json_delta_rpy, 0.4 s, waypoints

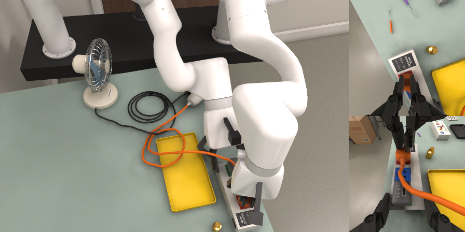R 654 199 43, 74 8 -67, 11 -99 0, 63. L 774 218 88, 11 -3 -99, -28 -96 0, 13. Camera 1047 13 818, -59 6 -81, 11 99 -1

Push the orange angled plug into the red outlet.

{"right": {"position": {"x": 0.3, "y": -0.1, "z": -0.2}, "rotation": {"roll": 0.0, "pitch": 0.0, "yaw": -0.1}, "grip": 0.56}, "left": {"position": {"x": -6.4, "y": 3.8, "z": -28.0}, "rotation": {"roll": 0.2, "pitch": 1.6, "yaw": 0.2}}}
